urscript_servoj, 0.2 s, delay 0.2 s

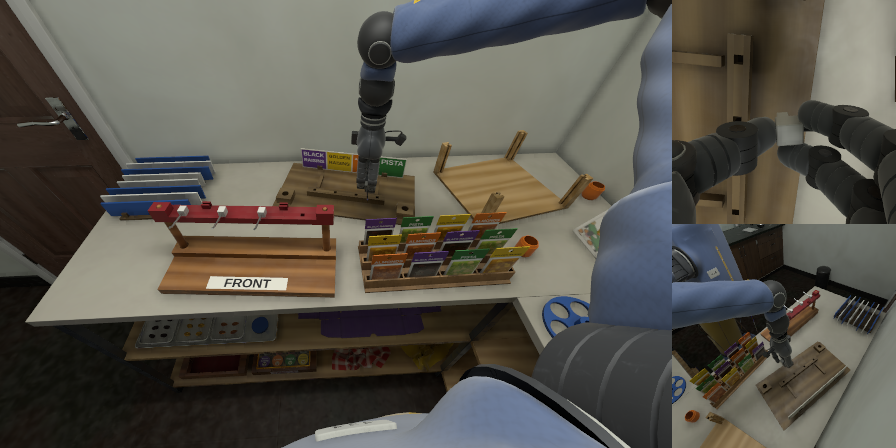R joints 120 48 -124 114 -72 12 0, 702 -315 130, 2 0 -100, -89 46 -2, 6, tips 0 -16 176, 15 19 178, -15 6 177. Torso joints 639. Base. Camera 132 -32 634, 64 -21 -74, -32 -95 0
servoj([2.0918, 0.8307, -2.1580, 1.9924, -1.2590, 0.2142, 0.0025])
rq_move(245)
set_thumb([0.000, -0.016, 0.176])
set_index([0.015, 0.019, 0.178])
set_middle([-0.015, 0.006, 0.177])
set_torso([0.639])
set_base([0.000, 0.000, 0.0000])

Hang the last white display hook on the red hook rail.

servoj([2.1528, 0.7540, -2.0850, 2.0985, -1.2800, 0.2972, 0.1523])
rq_move(255)
set_thumb([0.000, -0.007, 0.173])
set_index([0.015, 0.007, 0.174])
set_middle([-0.015, 0.005, 0.177])
set_base([0.000, 0.000, -0.0003])
